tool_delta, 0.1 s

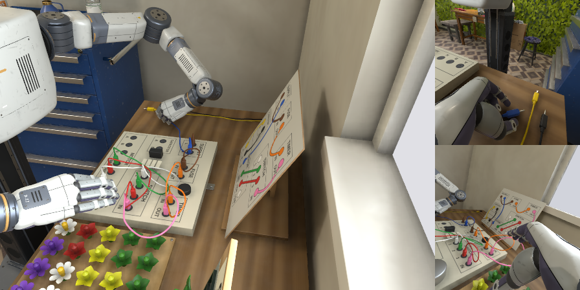R -251 474 449, 23 83 52, 83 -44 34, 96, tips 15 -12 123, 21 106 124, 4 106 125, -13 107 122, -28 104 102. L -181 641 1055, -36 75 56, 84 1 54, 14, tips 15 -26 124, 15 -67 125, 6 -43 74, -10 -40 66, -21 -39 60. Base. Camera 661, 1 60 80, 100 -2 0

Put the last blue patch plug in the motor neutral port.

R500500500t500500500i500500500r500500500 L497499504500500500495t500495500i500504500m500500499r500500500l500500500 B500500500
